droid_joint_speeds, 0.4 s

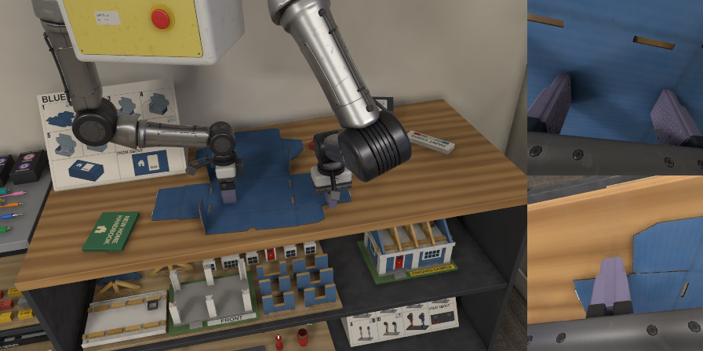R joints -32 34 -19 106 18 -65 2, 153 -311 42, 0 0 -100, -44 90 0, 0. L joints 0 11 -66 86 5 -77 -5, 187 -4 15, 0 0 -100, 94 34 0, 88. Torso joints 709. Base. Camera -807 -489 824, 77 29 -58, 29 -95 -9

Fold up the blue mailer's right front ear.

[0.08, -0.06, -0.06, -0.20, -0.03, 0.12, -0.06, 1.00, 0.00, 0.00, 0.00, 0.00, 0.00, 0.00, 0.00, 0.06, 0.000, 0.000, 0.000, 0.000]
